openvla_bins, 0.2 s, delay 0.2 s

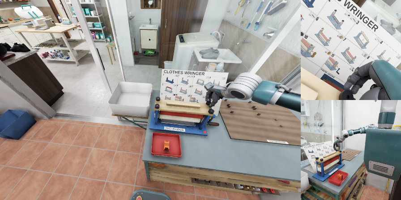R 324 13 572, 1 69 72, 16 -71 68, 28, tips 15 25 124, 24 68 126, 6 68 125, -10 41 66, -21 39 59. Base. Camera 624, 0 -69 -72

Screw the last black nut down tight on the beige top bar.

128 128 129 130 90 90 76 128 128 128 128 128 128 128 128 128 128 128 128 128 128 128 128 128 128
